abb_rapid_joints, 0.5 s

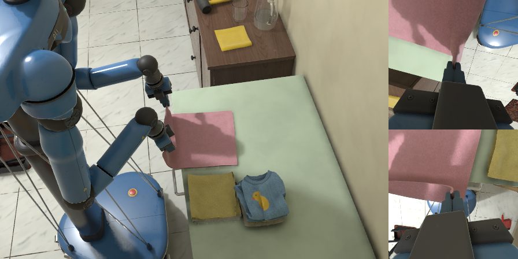R joints -43 -16 122 -7 -92 26, 322 -26 899, 26 8 -96, 28 -96 0, 6. L joints -7 -24 129 -1 -94 -86, 327 192 899, 19 0 -98, -98 4 -19, 4. Torso joints 755. Base. Camera 357 -878 2172, 4 58 -81, 99 -13 -5
T_ROB_R: MoveAbsJ [-43.3,-16.1,122.4,-7.2,-92.0,26.1], vmax, fine, tool0;
T_ROB_R: g_MoveTo 5.7;
T_ROB_L: MoveAbsJ [-6.5,-23.7,128.6,-1.1,-93.8,-85.8], vmax, fine, tool0;
T_ROB_L: g_MoveTo 4.2;
Set_torso [755.0];
Set_base [0.0,0.0,0.0];

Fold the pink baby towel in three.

T_ROB_R: MoveAbsJ [-36.3,-7.4,111.4,-4.9,-96.3,30.9], vmax, fine, tool0;
T_ROB_R: g_MoveTo 7.0;
T_ROB_L: MoveAbsJ [-6.3,-13.8,117.3,-0.6,-97.3,-88.6], vmax, fine, tool0;
T_ROB_L: g_MoveTo 1.1;
Set_base [-0.1,0.0,0.0];
